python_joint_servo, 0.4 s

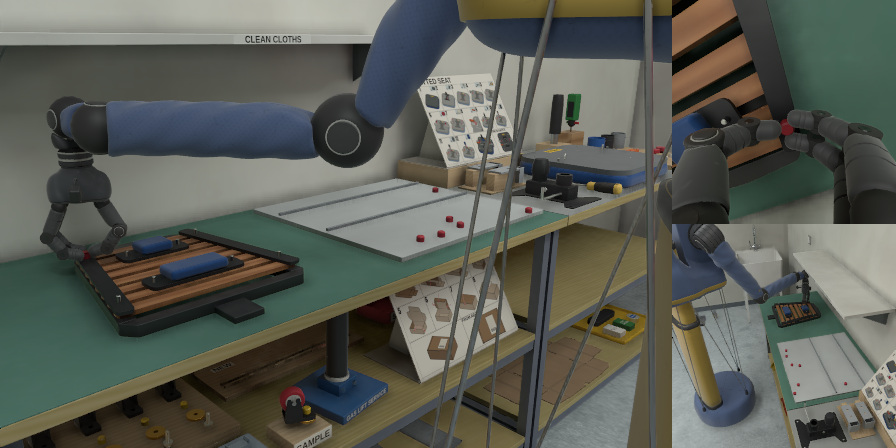R joints 30 -3 -11 65 34 -96 -55, 890 -160 801, 0 0 -100, 85 53 0, 5, tips 0 -15 158, 15 13 160, -15 12 160. Torso joints 924. Base. Camera 82 763 1199, 30 -91 -28, -95 -32 0
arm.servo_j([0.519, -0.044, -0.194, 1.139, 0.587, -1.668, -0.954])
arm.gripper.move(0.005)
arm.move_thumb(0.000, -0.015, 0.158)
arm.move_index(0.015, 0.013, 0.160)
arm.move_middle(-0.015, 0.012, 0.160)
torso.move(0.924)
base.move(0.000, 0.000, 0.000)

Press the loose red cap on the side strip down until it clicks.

arm.servo_j([0.520, -0.042, -0.197, 1.144, 0.588, -1.673, -0.952])
arm.gripper.move(0.000)
arm.move_thumb(0.000, -0.010, 0.156)
arm.move_index(0.015, 0.010, 0.158)
arm.move_middle(-0.015, 0.008, 0.158)
